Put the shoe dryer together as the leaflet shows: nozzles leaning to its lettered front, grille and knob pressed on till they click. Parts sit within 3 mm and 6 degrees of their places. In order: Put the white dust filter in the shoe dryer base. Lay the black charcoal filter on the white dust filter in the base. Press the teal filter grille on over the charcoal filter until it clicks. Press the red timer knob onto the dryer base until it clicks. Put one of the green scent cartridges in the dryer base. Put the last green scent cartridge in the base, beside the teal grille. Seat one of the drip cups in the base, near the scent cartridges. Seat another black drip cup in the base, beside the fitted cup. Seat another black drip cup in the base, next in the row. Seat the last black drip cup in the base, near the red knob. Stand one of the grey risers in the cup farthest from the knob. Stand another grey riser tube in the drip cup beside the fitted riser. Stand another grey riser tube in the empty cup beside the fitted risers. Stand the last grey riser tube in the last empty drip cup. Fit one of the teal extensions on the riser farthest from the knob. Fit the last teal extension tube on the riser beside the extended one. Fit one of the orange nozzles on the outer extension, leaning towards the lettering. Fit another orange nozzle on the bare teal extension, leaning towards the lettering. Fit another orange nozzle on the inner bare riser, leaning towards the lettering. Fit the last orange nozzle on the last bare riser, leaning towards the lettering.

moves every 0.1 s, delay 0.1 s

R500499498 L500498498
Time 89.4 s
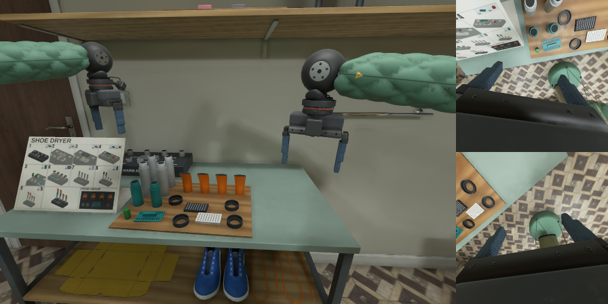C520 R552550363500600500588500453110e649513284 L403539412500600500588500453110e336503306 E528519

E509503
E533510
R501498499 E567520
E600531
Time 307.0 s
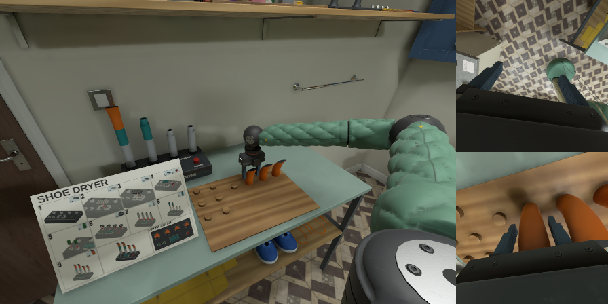C533 R529655432500600499592500539061e633565370 L290535226500600500582500557110e353500118 E465533

R501510499
R501505499
hold
hold
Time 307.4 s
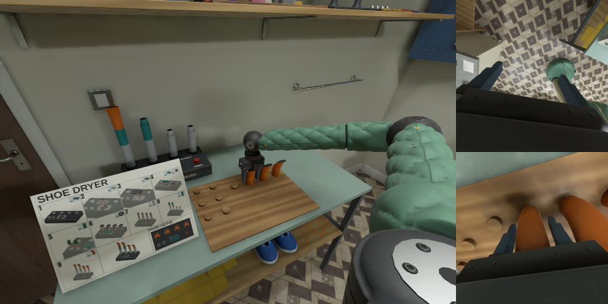C533 R529659432500600500592500539061e633566370 L290535226500600500582500557110e353500118 E465533

R500499499500500500485
hold
hold
hold
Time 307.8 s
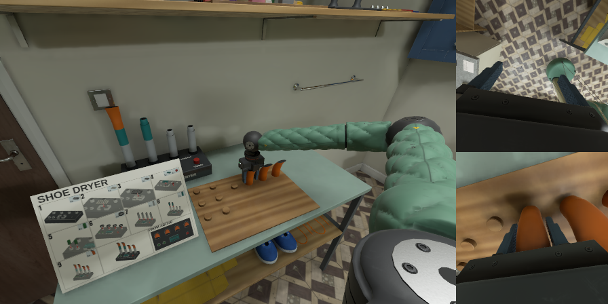C533 R529659432500600500592500539049e633566370 L290535226500600500582500557110e353500118 E465533

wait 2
R501495500
R501491500
R501488499
R500486499
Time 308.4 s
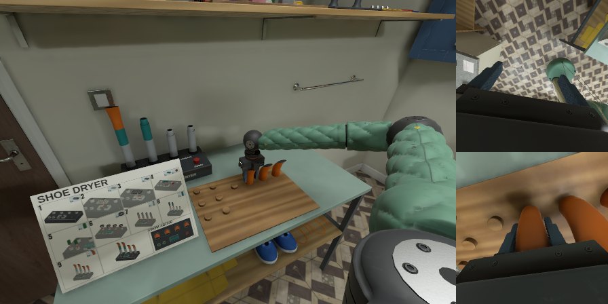C533 R529657432500600500592500539049e633566370 L290535226500600500582500557110e353500118 E465533

R498477500
R494467501
R482457503e488492510
R468452506e476489519
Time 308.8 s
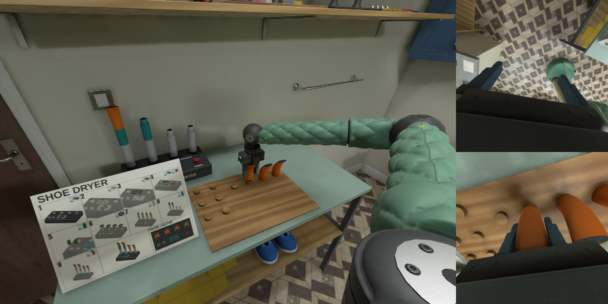C533 R528649433500600500592500539049e634564369 L290535226500600500582500557110e353500118 E465533

R456451508
R451454509
R449459509
R446459509
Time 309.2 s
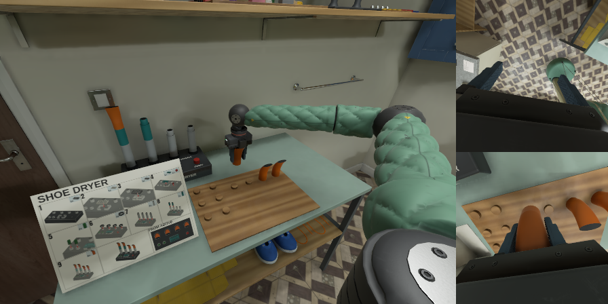C533 R508627437500600500592500539049e618559381 L290536226500600500582500557110e353500118 E465533

R447462509500499500500
R446462510
R444463510e442487524
R443465511e441485521
